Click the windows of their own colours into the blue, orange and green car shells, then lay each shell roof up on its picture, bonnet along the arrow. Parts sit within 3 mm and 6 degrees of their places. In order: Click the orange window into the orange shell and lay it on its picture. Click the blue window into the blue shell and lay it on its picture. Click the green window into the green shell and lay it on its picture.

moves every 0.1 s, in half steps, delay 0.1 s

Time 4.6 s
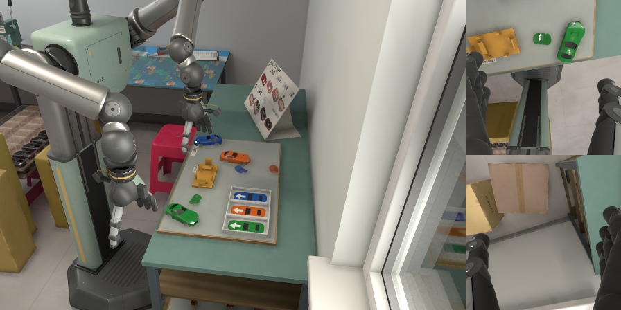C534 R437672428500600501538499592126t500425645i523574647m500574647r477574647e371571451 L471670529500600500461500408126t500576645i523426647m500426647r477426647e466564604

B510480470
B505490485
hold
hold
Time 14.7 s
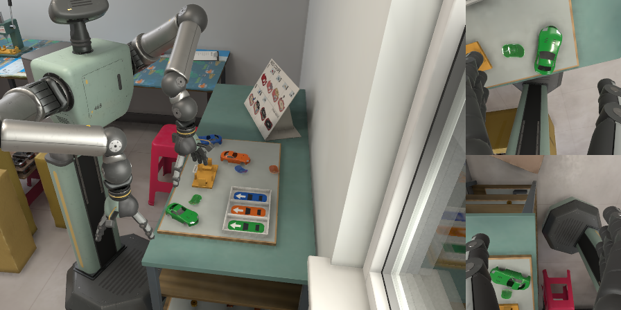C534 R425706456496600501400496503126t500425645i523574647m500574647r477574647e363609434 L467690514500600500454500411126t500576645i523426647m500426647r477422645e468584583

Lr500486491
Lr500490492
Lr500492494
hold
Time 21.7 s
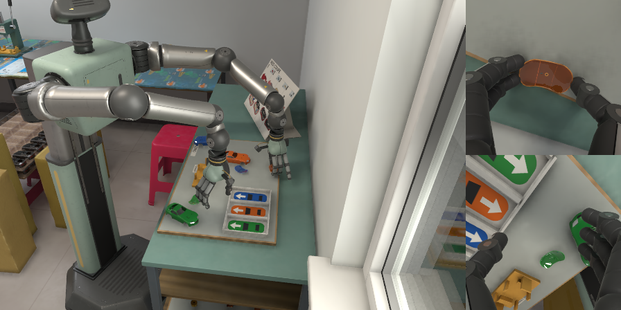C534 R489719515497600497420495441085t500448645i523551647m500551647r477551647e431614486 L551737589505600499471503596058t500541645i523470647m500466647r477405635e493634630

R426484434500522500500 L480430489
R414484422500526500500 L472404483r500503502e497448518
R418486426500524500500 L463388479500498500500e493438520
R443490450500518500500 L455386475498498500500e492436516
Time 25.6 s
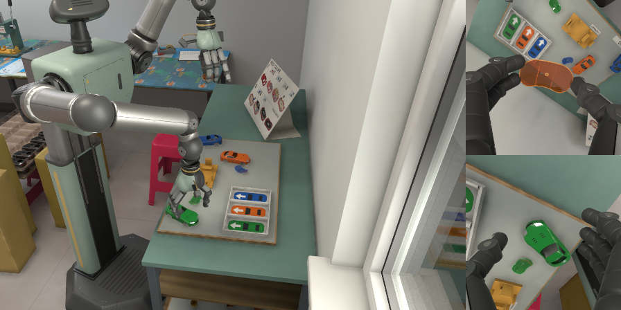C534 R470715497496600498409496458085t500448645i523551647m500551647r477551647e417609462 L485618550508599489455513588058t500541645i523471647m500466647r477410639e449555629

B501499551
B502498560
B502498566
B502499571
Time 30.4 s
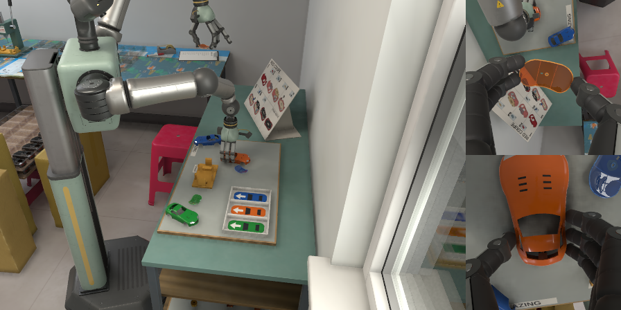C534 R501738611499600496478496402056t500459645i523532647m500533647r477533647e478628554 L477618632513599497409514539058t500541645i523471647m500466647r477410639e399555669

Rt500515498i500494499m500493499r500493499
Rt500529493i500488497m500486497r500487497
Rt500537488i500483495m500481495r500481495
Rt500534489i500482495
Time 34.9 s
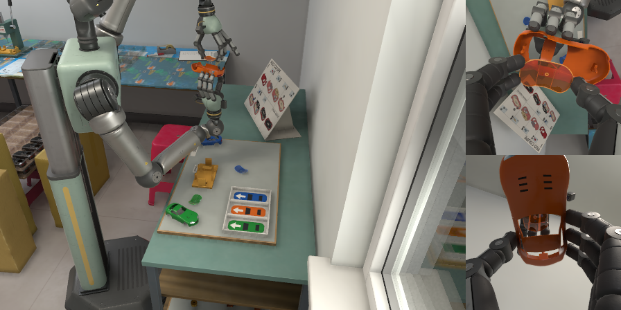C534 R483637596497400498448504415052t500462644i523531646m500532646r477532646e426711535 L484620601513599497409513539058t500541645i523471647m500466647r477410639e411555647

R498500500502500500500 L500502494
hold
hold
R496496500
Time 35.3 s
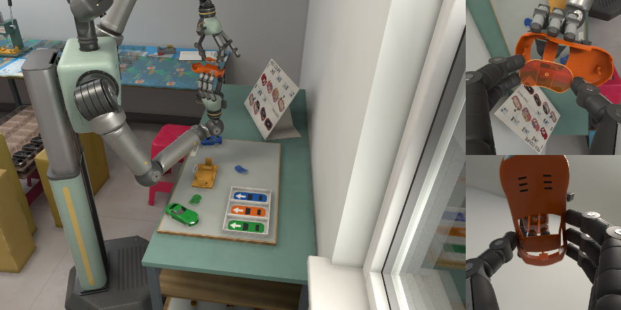C534 R483637596497400496448505415052t500462644i523531646m500532646r477532646e425711537 L485620600513599497409513539058t500541645i523471647m500466647r477410639e411555646

hold
hold
hold
L496506498
L494512494i500502500r500501501
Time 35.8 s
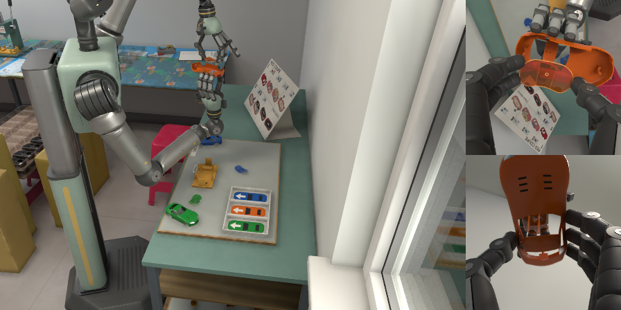C534 R483637596497400496448505415052t500462644i523531646m500532646r477532646e425711537 L485620600513599497409513539058t500541645i523471647m500466647r477410639e411555647

L492520494
L492528494498502500500
L492528494r500499499
L494526498
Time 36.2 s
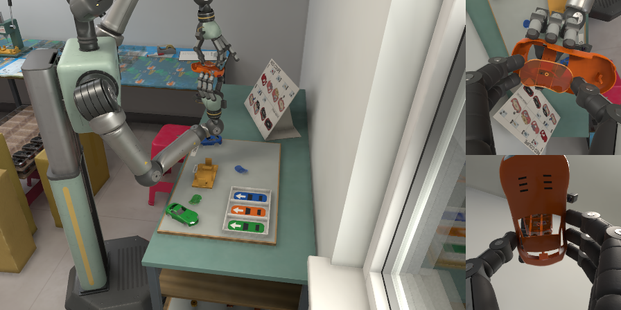C534 R483637596497400496448505415052t500462644i523531646m500532646r477532646e425711537 L484625599513599496409514540058t500541645i523470647m500466647r477411640e413557649

L496518498
L496510498r500501500
Le498498500
hold
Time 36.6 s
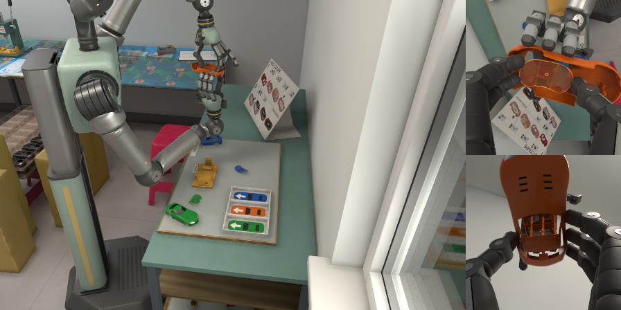C534 R483637596497400496448505415052t500462644i523531646m500532646r477532646e425711537 L483629598513599496409514540058t500541645i523471647m500466647r477410639e415558652

hold
hold
Lt500497500
Lt500499500i500501500m500501500
Lt500501500i500499500m500499500
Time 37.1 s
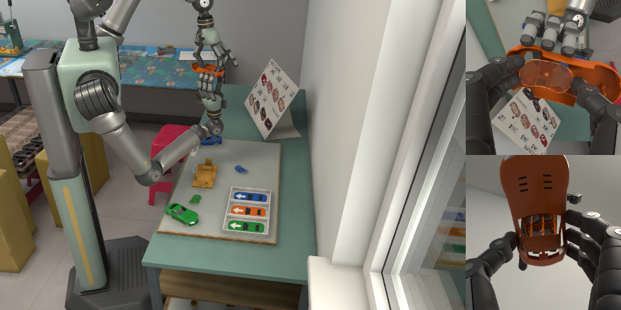C534 R483637596497400496448505415052t500462644i523531646m500532646r477532646e425711537 L483629598513599495409514540058t500541645i523471647m500466647r477411639e414558652

hold
Lt500501500i500498500m500499500
Lt500501500m500498500
Lt500502500i500497500
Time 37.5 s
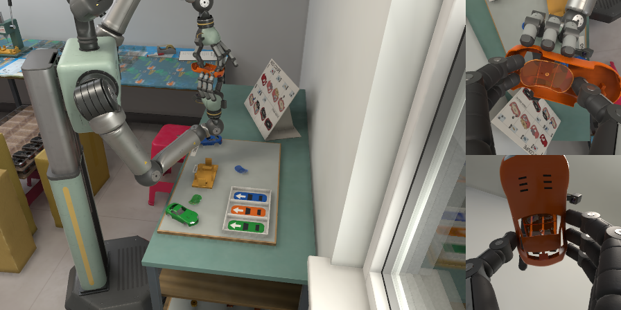C534 R483637596497400496448505415052t500462644i523531646m500532646r477532646e425711537 L483629598513599495409514540060t500543645i523470647m500465647r477411639e414558652

Li500496500m500498500
hold
Li500495501
Lt500499500
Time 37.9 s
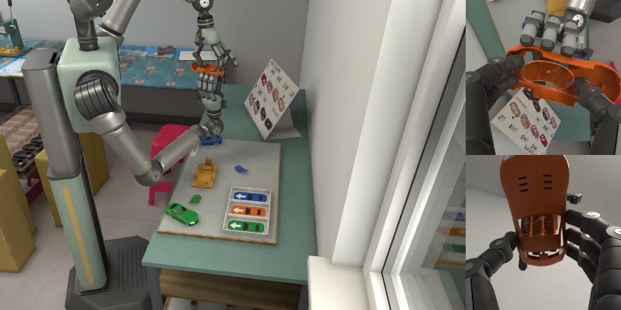C534 R483637596497400496448505415052t500462644i523531646m500532646r477532646e425711537 L483629598513599495409514540063t500544645i523470646m500463647r477411639e414558652

Li500494501
Lt500498500i500494501
L498498498i500492501m500498500
L498492500t500502500i500486500m500494500r500495497
L494482502t500506500i500477499m500491500r500491494
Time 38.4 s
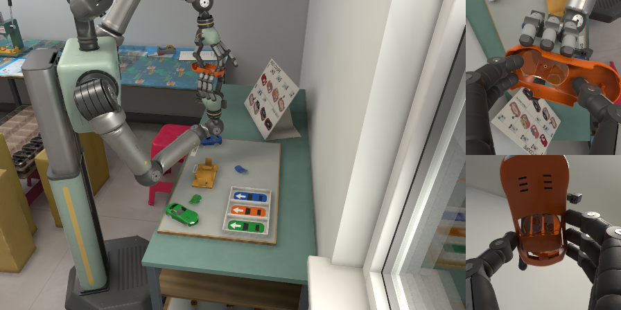C534 R483637596497400496448505415052t500462644i523531646m500533646r477532646e425711537 L483629598513599495409514540063t500543645i523469647m500463647r477411639e414558652

L490468504t500510500i500472498m500489500r500490493
L486462506500502498500t500512500i500471497m500488500r500492494
L482470511498504496500t500512500i500489500m500488500r500494495
L478484517496508496500t500512500m500489500
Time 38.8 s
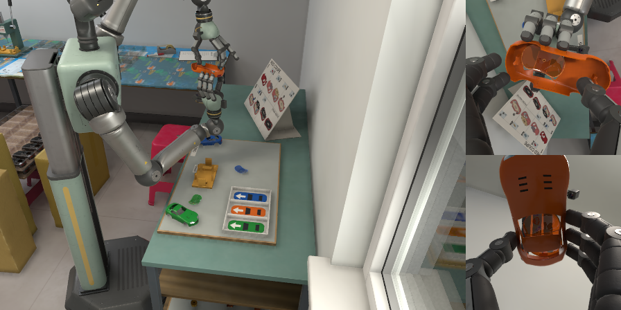C534 R483637596497400496448505415052t500462644i523531646m500532646r477532646e425711537 L482624599514599495410514541082t500551645i523441645m500451647r477401633e411556651

L471492525492512494500t500507500
L467494527492514492500i500502501
L467494527492512494500
L471494521494512494500
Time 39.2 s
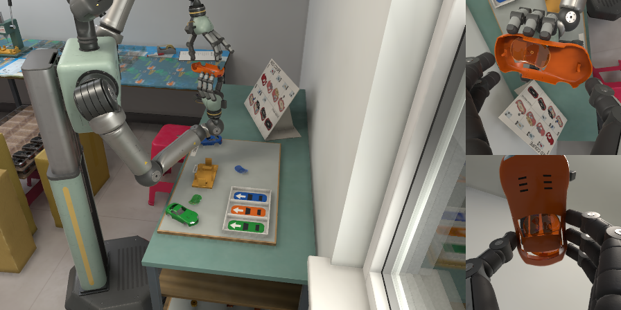C534 R483637596497400496448505415052t500462644i523531646m500532646r477532646e425711537 L476621604518598490414521547102t500560645i523439646m500441647r477398630e406556663

L480496513496508496500
L490498506498504498500
hold
hold
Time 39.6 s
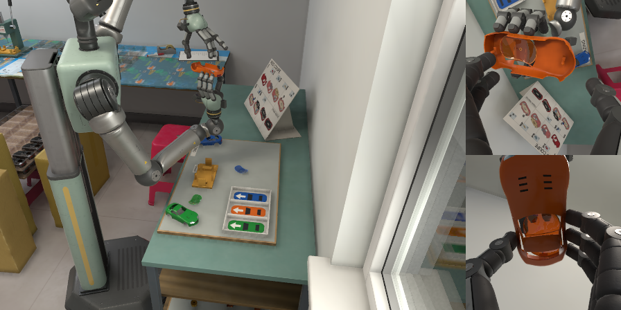C534 R483637596497400496448505415052t500462644i523531646m500532646r477532646e425711537 L472620608521597485418526551103t500561645i523439647m500441647r477398629e402558671

hold
L496498498
hold
hold
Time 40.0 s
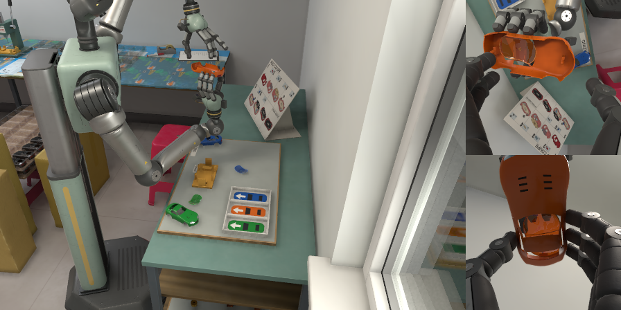C534 R483637596497400496448505415052t500462644i523531646m500532646r477532646e425711537 L472621608520597485418525552103t500561645i523439647m500440647r477398629e402558671

L498504498
L498512498498500498500e500504508
L496530496496498494500
L496546496494498490500
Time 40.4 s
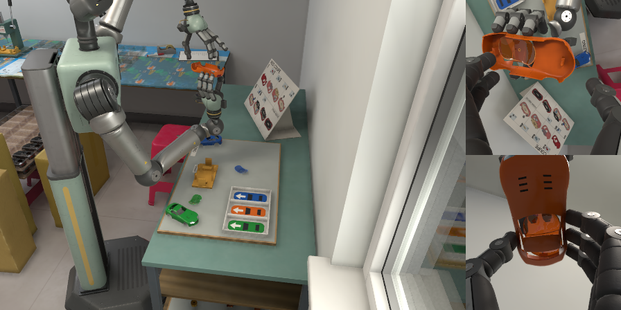C534 R483637596497400496448505415052t500462644i523531646m500532646r477532646e425711537 L472622608521597484418526551103t500561645i523439647m500440647r477398629e402558672

L496556494492498490500
L496556494492498490500
L496546494
L496532496498500496500
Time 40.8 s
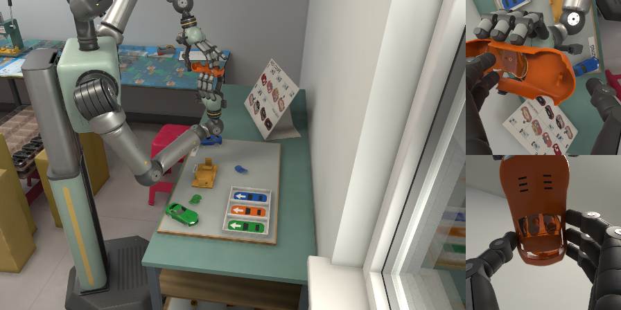C534 R483637596497400496448505415052t500462644i523531646m500532646r477532646e425711537 L472634607528594480420534548103t500561645i523440647m500440647r477398629e404564680

L496520498e502506506
L498508498
L498502500
L500502502i500501500
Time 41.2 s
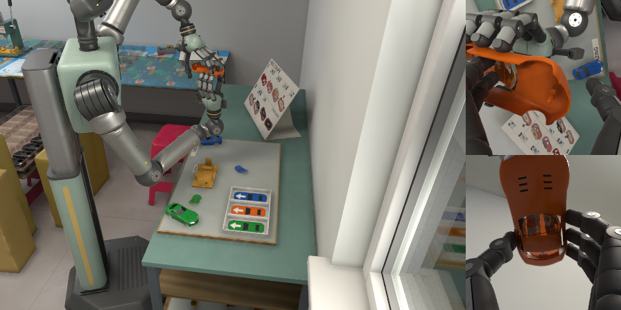C534 R483637596497400496448505415052t500462644i523531646m500532646r477532646e425711537 L472638606530593479420536548103t500561645i523439647m500440647r477398629e405566682

L500500504
L500500504
hold
L498500496
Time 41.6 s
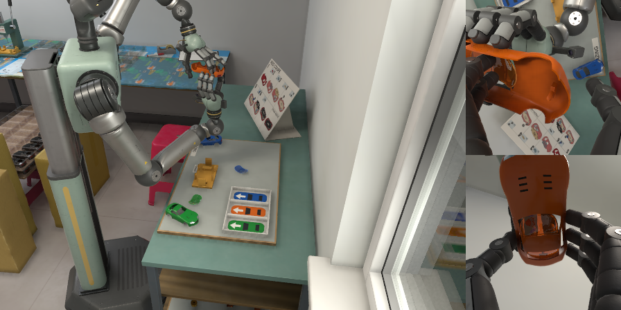C534 R483637596497400496448505415052t500462644i523531646m500532646r477532646e425711537 L473639608530593479420536548104t500561645i523440646m500440647r477398629e405566683

hold
hold
L498500496
hold
hold
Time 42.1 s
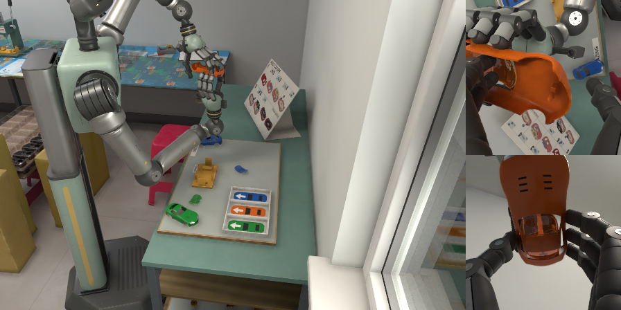C534 R483637596497400496448505415052t500462644i523531646m500532646r477532646e425711537 L473639607530593479420536548104t500561645i523440646m500440647r477398629e405566682

L496500496500496500500
L494500496500492500500
L494500494502490500500
L494500492502488500500m500501500
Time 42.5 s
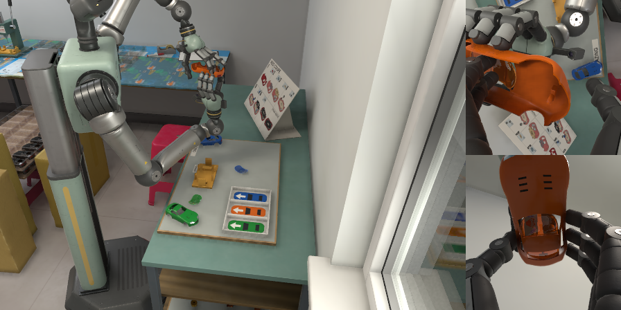C534 R483637596497400496448505415052t500462644i523531646m500532646r477532646e425711537 L472639607531593480418537545104t500561645i523440646m500439647r477398629e405566682

L494502494500490500500
L496506498
L496512500
L498518500m500502500
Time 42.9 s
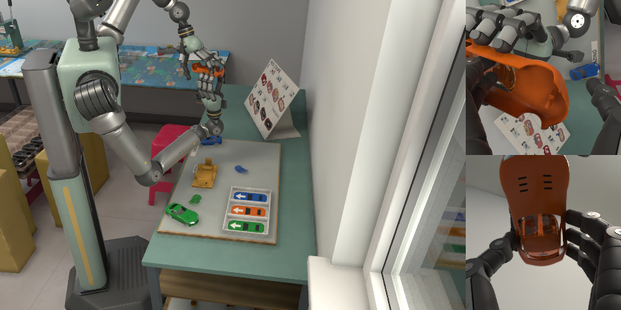C534 R483637596497400496448505415052t500462644i523531646m500532646r477532646e425711537 L472640606533593482416537540105t500561645i523440646m500439646r477398629e406565681

L498522498m500503500
L498524498i500501501m500504500
L496522498m500505501
L496520498i500503502m500506502
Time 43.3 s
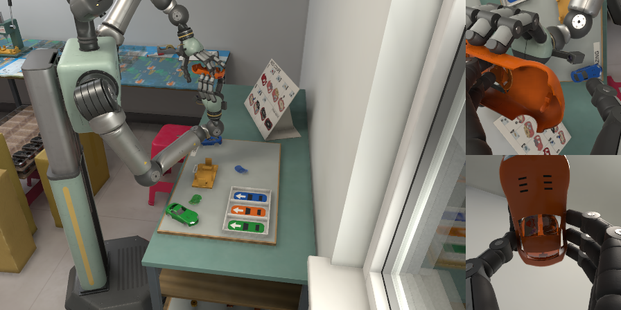C534 R484638596497400496448505415052t500462644i523531646m500532646r477532646e425711537 L472642606534592481417539539107t500561645i523437645m500436645r477398629e406567683

Li500504502m500508502
Li500505502m500509502
Li500506502m500510502
hold
L498514498i500507503m500511503
L498506498508502508500m500512503
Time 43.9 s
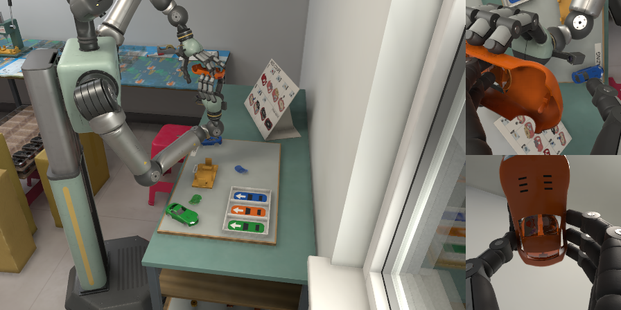C534 R484639596497400496448505415052t500462644i523531646m500532646r477532646e425711538 L472643606535591480417540539108t500561645i523437646m500436645r477398629e406567684

L500496500508504508500i500507503
L502478502506510506500i500507502m500512502e496486484
L502462504506514506500
R498494498500500500500 L502462504504510504500
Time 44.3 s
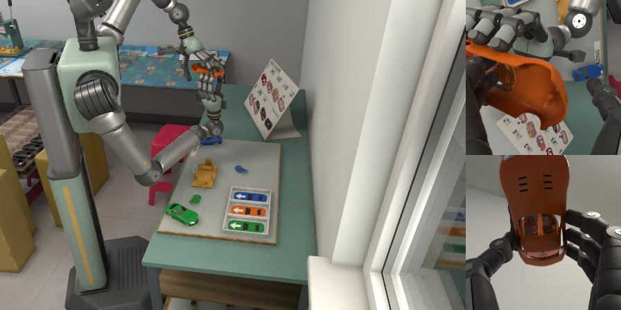C534 R483637596497400496448505415052t500462644i523531646m500532646r477532646e425711538 L472640607533592480418539543102t500562645i523441648m500442647r477398629e405566683

L500472500502506502500i500498499m500497500
L500484498i500496498m500493499
R498500498 Lm500492499
Li500497499m500495499
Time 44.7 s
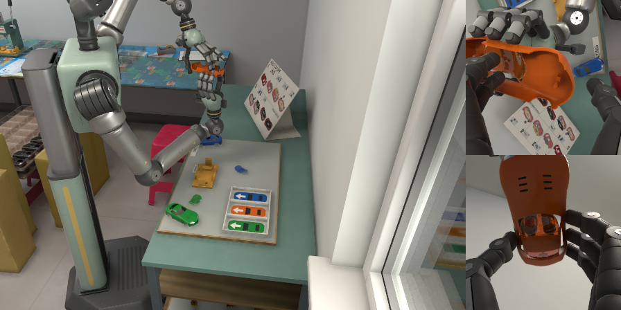C534 R483637596497400496448505415052t500462644i523531646m500532646r477532646e425711537 L473634607530593480420537548099t500562645i523443648m500445648r477398629e403565682

hold
hold
L498494500
L498484504500502500500
L500464514502508502500
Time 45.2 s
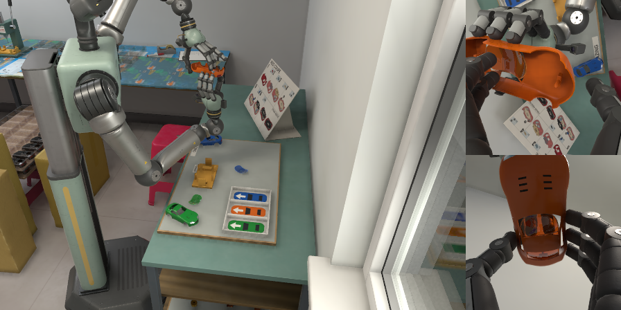C534 R483637596497400496448505415052t500462644i523531646m500532646r477532646e425711537 L473634608530593480420536548103t500561645i523440647m500440647r477398629e403564682

L501448530504514504500
R500500498496500500500 L506454564510528508500e474486497
R502504498490498502500 L509476596514542512500e476486495
R512512498474496501500 L511502608516548514500e498498498
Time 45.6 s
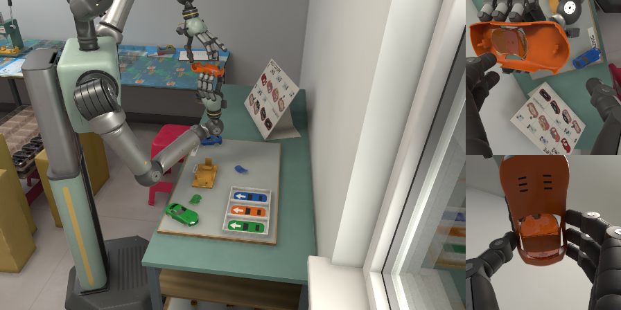C534 R483637596497400497448504415052t500462644i523531646m500532646r477532646e426711536 L473625616524595480426532559103t500561645i523440647m500440647r477398629e399562682

R522522499458492503500 L511520612518552515500e514502492
R530532495442490504500 L511530608520550513500e515494482
R534540493430488506500 L509530602520548509500e511488472
R534548489424488510500e559424328 L504526584518542507500
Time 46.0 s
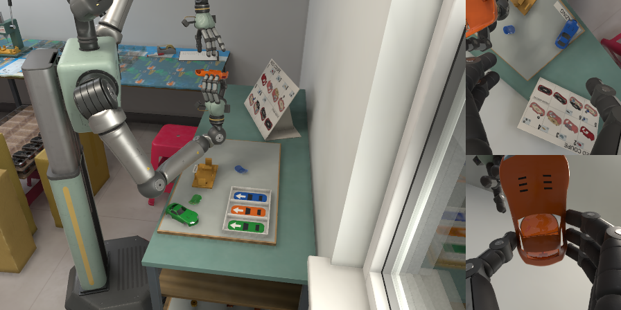C534 R488642597499404527453477415052t500462644i523531646m500532646r477532646e434709514 L476628641508599485451517586103t500561645i523440647m500440647r477398629e399562681

R536556487418488512500 L502520572516534506500
R538562485418490512500 L501512546512522504500
R541570481418492514500 L499508524
R539574475420494516500 L498502510502504500500
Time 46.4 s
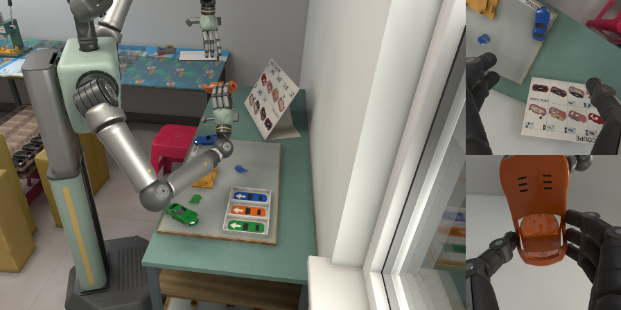C534 R497655596501436577464428440052t500462644i523531646m500532646r477532646e444689479 L477633657501600495474505596103t500561645i523440647m500440647r477398629e400560676

R537574467417494518500
R537576459419496518500
R537576453419500518500
R536576445419504518500
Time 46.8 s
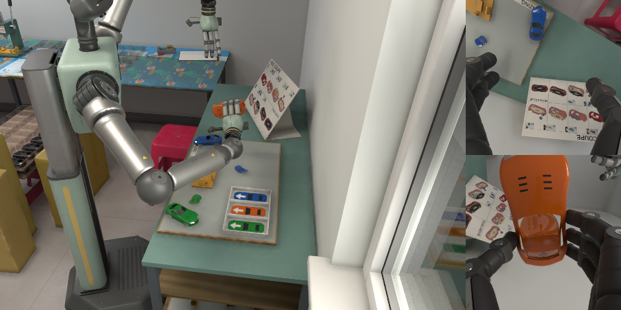C534 R506674590503492600477403493052t500462644i523531646m500532646r477532646e449665462 L477633658501600496475504597103t500561645i523440647m500440647r477398629e400560676

R536576437419504518500
R536574429419506518500
R536570423417508518500
R532566419418512516500e564446556
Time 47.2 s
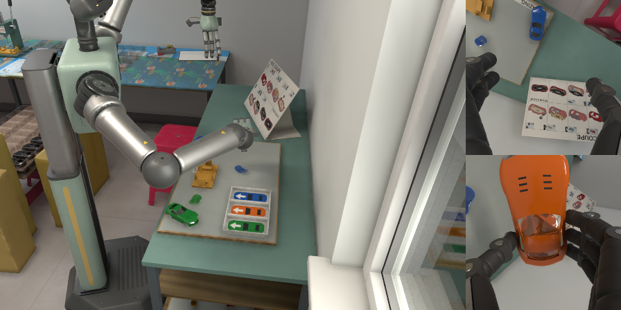C534 R515692575504550586492414551052t500462644i523531646m500532646r477532646e456650461 L477633658501600496475504597103t500561645i523440647m500440647r477398629e400560676

R532564415418512514500e568446570
R530560415422512512500e566438578 L496500502
R528560417424512510500e562430588
R524554431438510506500e550438583
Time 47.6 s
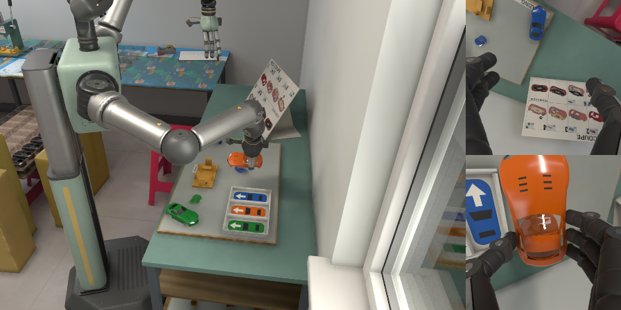C534 R523708555502591542506458590052t500462644i523531646m500532646r477532646e469638474 L477633658501600496475504597103t500561645i523440647m500440647r477398629e400560676

R518548446452508503500e538456573
R509534468470506501500e525476553
R502518486486502500500e513488530
R498506496494500500500e508496516
